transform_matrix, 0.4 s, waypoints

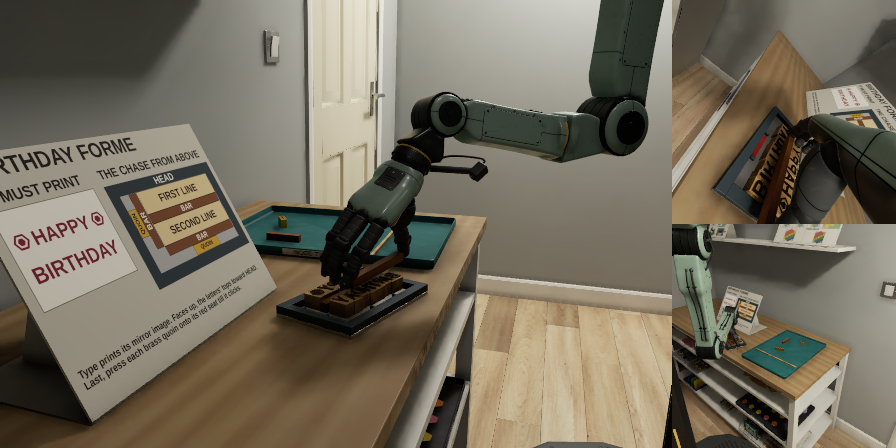R 367 391 48, 25 -4 -97, 12 99 -1, 115, tips 20 -31 138, 27 138 141, 5 135 143, -16 131 143. Base. Camera -53 1205 349, 50 -83 -24, -86 -51 0
matrix: -0.961 0.120 0.247 0.367 0.114 0.993 -0.040 0.391 -0.250 -0.010 -0.968 0.048; gripper: 0.115; thumb: 0.020 -0.031 0.138; index: 0.027 0.138 0.141; middle: 0.005 0.135 0.143; ring: -0.016 0.131 0.143
base: 0.000 0.000 0.000

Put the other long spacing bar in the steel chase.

matrix: -0.958 0.149 0.244 0.337 0.145 0.989 -0.032 0.433 -0.246 0.005 -0.969 0.044; thumb: 0.019 -0.025 0.140; index: 0.026 0.129 0.145; middle: 0.005 0.133 0.144
